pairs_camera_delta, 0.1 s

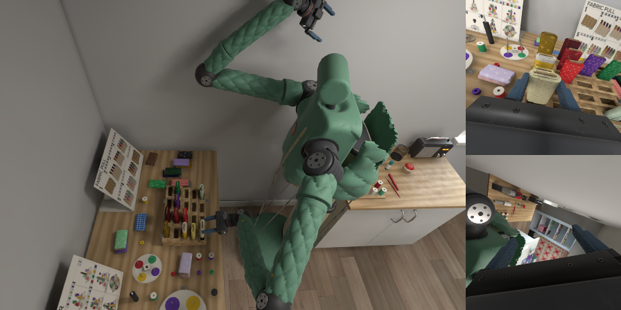R 407 -568 1196, 78 27 57, 42 -89 -16, 110. L -150 368 1404, -96 24 16, -8 -76 64, 55. Base. Camera 1462, 10 -64 -76

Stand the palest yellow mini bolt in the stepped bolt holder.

R: position x=+0 y=+0 z=+0 | L: position x=+0 y=+2 z=+2 grip=-10 | base forward=+0 left=+0 turn_left=+0.0
